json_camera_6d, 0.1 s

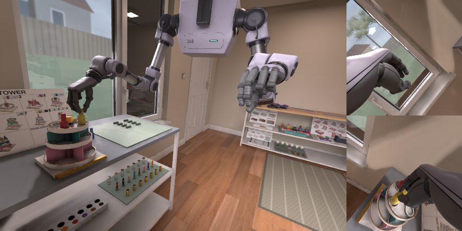R -374 -24 652, -9 98 15, -53 8 -84, 6, tips 15 35 124, 21 56 126, 5 56 125, -12 43 56, -28 40 51. L 182 -27 393, -39 88 -26, 65 46 61, 15, tips 15 -32 124, 22 -62 125, 5 -62 125, -11 -40 66, -27 -38 60. Base. Camera 390, 8 -97 -24
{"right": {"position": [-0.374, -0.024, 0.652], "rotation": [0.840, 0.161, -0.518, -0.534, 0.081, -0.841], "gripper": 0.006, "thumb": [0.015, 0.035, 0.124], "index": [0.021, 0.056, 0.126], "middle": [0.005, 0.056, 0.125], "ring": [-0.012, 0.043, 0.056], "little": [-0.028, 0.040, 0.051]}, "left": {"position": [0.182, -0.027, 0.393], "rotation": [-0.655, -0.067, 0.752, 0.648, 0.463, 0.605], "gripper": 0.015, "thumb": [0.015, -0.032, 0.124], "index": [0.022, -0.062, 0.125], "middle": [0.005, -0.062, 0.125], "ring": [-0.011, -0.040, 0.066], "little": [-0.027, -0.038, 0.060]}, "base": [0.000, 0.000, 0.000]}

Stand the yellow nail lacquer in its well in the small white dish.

{"right": {"position": [-0.375, -0.017, 0.654], "rotation": [0.840, 0.161, -0.518, -0.535, 0.080, -0.841], "gripper": 0.000, "thumb": [0.019, 0.065, 0.110], "index": [0.020, 0.038, 0.118], "middle": [0.005, 0.043, 0.118], "ring": [-0.012, 0.043, 0.056], "little": [-0.028, 0.040, 0.051]}, "left": {"position": [0.182, -0.027, 0.393], "rotation": [-0.655, -0.067, 0.752, 0.648, 0.463, 0.605], "gripper": 0.015, "thumb": [0.015, -0.032, 0.123], "index": [0.021, -0.062, 0.125], "middle": [0.005, -0.062, 0.125], "ring": [-0.012, -0.040, 0.066], "little": [-0.027, -0.038, 0.060]}, "base": [0.000, 0.000, 0.000]}
